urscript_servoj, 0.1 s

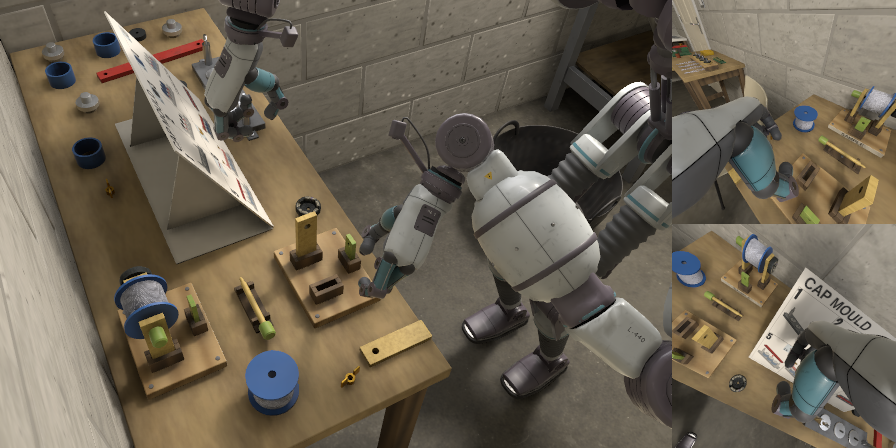R joints 115 52 -82 105 80 -88 53, 700 -219 197, -43 0 -90, 90 -1 -43, 15, tips 24 33 134, 26 83 135, 9 54 93. L joints 73 35 -59 130 11 -114 128, 660 86 121, 45 -29 -85, -52 -85 2, 27, tips 24 -25 133, 25 -91 135, 9 -54 92. Torso joints 423. Base. Camera 996 577 933, -32 -56 -76, -89 46 3
servoj([2.0001, 0.9130, -1.4320, 1.8390, 1.3890, -1.5439, 0.9227]) # right
rq_move(222) # right
set_thumb([0.024, 0.033, 0.134]) # right
set_index([0.026, 0.083, 0.135]) # right
set_middle([0.009, 0.054, 0.093]) # right
servoj([1.2802, 0.6138, -1.0335, 2.2715, 0.1901, -1.9872, 2.2302]) # left
rq_move(196) # left
set_thumb([0.024, -0.025, 0.133]) # left
set_index([0.025, -0.091, 0.135]) # left
set_middle([0.009, -0.054, 0.092]) # left
set_torso([0.423])
set_base([0.000, 0.000, 0.0000])

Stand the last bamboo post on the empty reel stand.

servoj([2.0003, 0.9136, -1.4316, 1.8408, 1.3890, -1.5438, 0.9239]) # right
rq_move(223) # right
set_thumb([0.024, 0.032, 0.134]) # right
servoj([1.4567, 0.6918, -1.2181, 2.2645, 0.3583, -1.9832, 2.4128]) # left
set_thumb([0.025, -0.025, 0.133]) # left
set_base([0.000, 0.000, 0.0004])
